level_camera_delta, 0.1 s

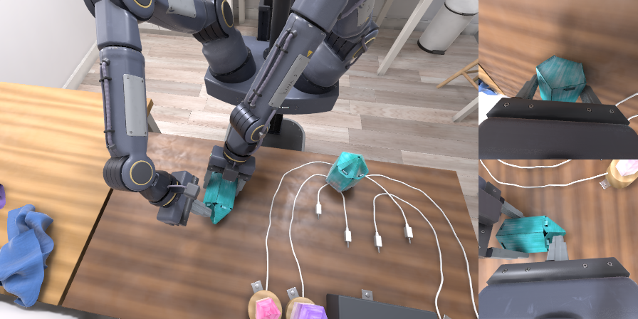R -97 571 162, 49 87 -8, -17 0 -99, 0. L -63 603 241, -34 88 -32, 94 31 -16, 77. Base. Camera 642, -2 88 48, 100 2 0

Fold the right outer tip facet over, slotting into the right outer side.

R505503502500500500501 L500500500500500500495
